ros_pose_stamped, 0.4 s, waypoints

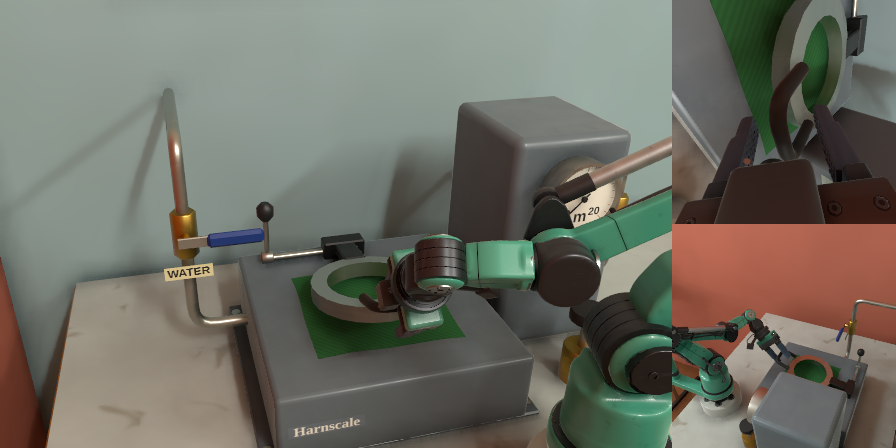R 151 -177 154, -9 -71 -70, 0 -70 71, 46. Camera 372 384 550, -23 -87 -44, -97 25 0
pose: {position: {x: 0.1508, y: -0.1773, z: 0.1539}, orientation: {x: 0.922, y: -0.016, z: -0.042, w: 0.384}}
gripper: {position: 0.0461}

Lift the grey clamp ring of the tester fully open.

pose: {position: {x: 0.1511, y: -0.1770, z: 0.1541}, orientation: {x: 0.922, y: -0.016, z: -0.042, w: 0.384}}
gripper: {position: 0.0061}
